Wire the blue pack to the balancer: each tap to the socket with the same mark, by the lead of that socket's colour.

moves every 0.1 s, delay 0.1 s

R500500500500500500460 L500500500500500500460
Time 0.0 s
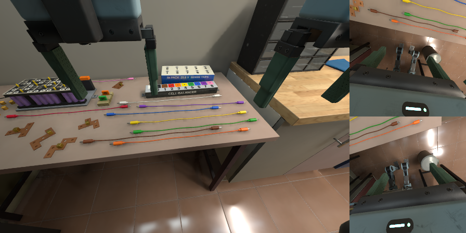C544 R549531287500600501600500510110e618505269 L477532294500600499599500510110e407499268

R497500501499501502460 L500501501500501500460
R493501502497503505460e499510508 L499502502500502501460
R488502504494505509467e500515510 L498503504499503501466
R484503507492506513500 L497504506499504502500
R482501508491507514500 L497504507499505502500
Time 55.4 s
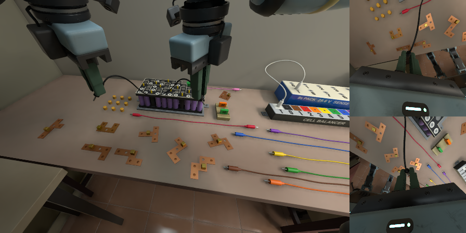C544 R516542309509599505572490569011e583499285 L459539307489599510578515439011e399505267

R504494496501511507500e516504498 L514499492500484491500
R504494495501511507500e515508500 L514499492500484491500e498503501
R504494496501510506500e513506499 L513499492500485493500
R503495497501508504500 L509500494500489495500
R502497498501506503500 L506499496500493496500
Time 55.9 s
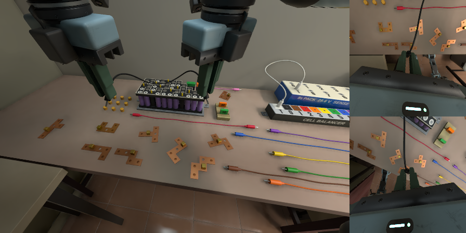C544 R518539307498600507585498553011e591501284 L467539303500600508593503464011e399505267

L503499498
L501500500500499499500
hold
hold
hold
B501497495
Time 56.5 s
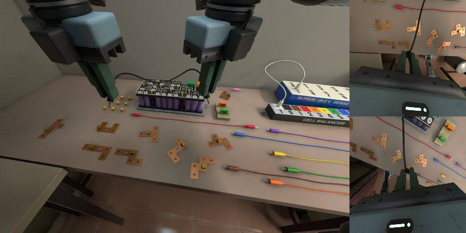C544 R518539307496600508587500549011e593501283 L468539302503600508595500468011e398505267

B503491486
B505485476
B506480467
B507475458
B508471452
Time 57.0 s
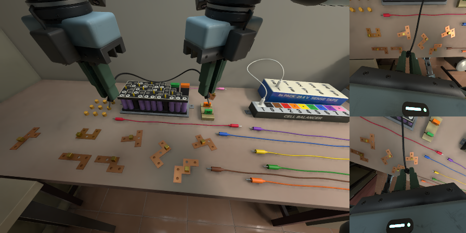C544 R519539307496600508587500549011e590501284 L468539302503600508595500468011e396505264

B509468447
B510466444
B510464442
B510464442
B510466444
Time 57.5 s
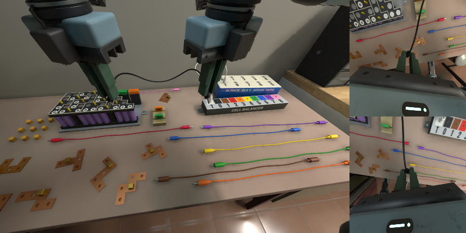C544 R519539307496600508587500550011e589500284 L468539302503600508595500468011e395505263

B509468447
B508471452
B507475459
B506481467
B505486475
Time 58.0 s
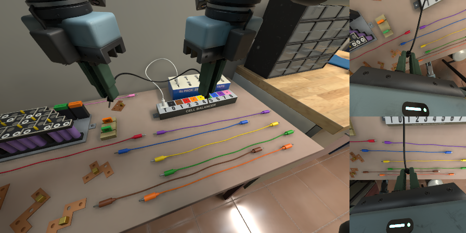C544 R518539307496600508587500550011e590501284 L468539302503600508595500468011e396505265

B503491485
hold
hold
hold
hold
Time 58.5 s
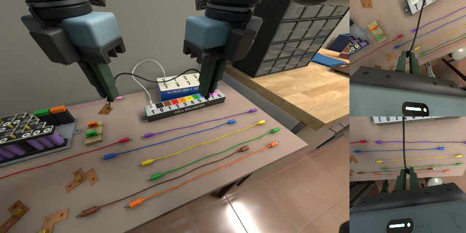C544 R518539307496600508587500550011e593501283 L468539302503600508595500468011e399505267

L501500500
hold
hold
R499500502 L500500501
R496501510502498502500 L503501506503499499500
